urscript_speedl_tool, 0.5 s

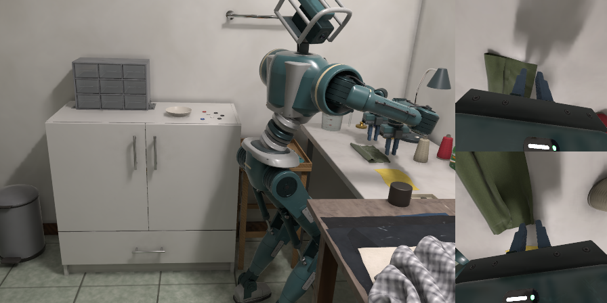R 732 610 1698, 0 100 0, 100 0 7, 20. L 716 610 1889, 0 100 0, 100 0 7, 20. Base. Camera 1416, 1 35 94, 100 -4 0

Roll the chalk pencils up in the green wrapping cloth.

speedl(in_tool([-0.001, 0.005, 0.049, 0.00, 0.00, 0.00]), a=5) # right
rq_move(209) # right
speedl(in_tool([0.000, 0.011, 0.049, 0.00, 0.00, 0.00]), a=5) # left
rq_move(209) # left
set_base([0.000, 0.000, 0.000])
